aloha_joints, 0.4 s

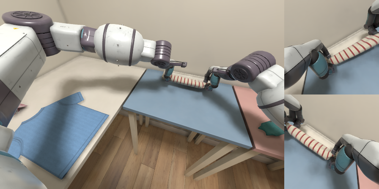R joints 97 39 -57 106 45 -74 45, 835 -84 51, 10 10 -99, 97 22 12, 0, tips 24 45 133, 28 65 135, 9 56 79. L joints -46 134 74 111 49 -64 84, 816 129 48, 11 -7 -99, -99 -7 -11, 0, tips 25 -48 132, 28 -68 134, 9 -56 79. Torso joints 287. Base. Camera 249 36 440, 65 32 -69, 44 -90 0
[-0.799, 2.339, 1.298, 1.937, 0.853, -1.110, 1.466, 0.00, 0.025, -0.048, 0.132, 0.028, -0.068, 0.134, 0.009, -0.056, 0.079, 1.700, 0.683, -0.996, 1.845, 0.785, -1.284, 0.784, 0.00, 0.024, 0.045, 0.133, 0.028, 0.065, 0.135, 0.009, 0.056, 0.079, 0.287, 0.000, 0.000, 0.000]

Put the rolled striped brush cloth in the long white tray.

[-0.830, 2.380, 1.283, 1.818, 0.733, -1.018, 1.484, 0.00, 0.027, -0.063, 0.124, 0.031, -0.054, 0.126, 0.009, -0.055, 0.080, 1.691, 0.626, -0.997, 1.720, 0.687, -1.152, 0.732, 0.00, 0.026, 0.063, 0.124, 0.031, 0.047, 0.124, 0.009, 0.055, 0.079, 0.286, 0.000, 0.000, 0.000]
